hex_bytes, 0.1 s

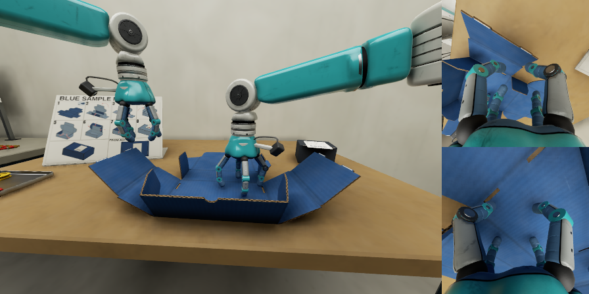R 53 186 352, 0 100 0, -100 0 -2, 83, tips 0 -49 123, 44 0 124, 0 48 123, -48 0 124. L -203 64 372, -1 100 3, -95 -2 32, 46, tips 0 30 124, 30 0 123, 0 -30 123, -60 0 129. Base. Head 0 14. Camera 206, 0 25 97, 100 0 0

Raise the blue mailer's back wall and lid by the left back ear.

82481C7ED80280271F5618008008008008008008008008007FB8007F377E7BD7FE7F47EC8C3A25800800800800800800800800800800800800800800800800800
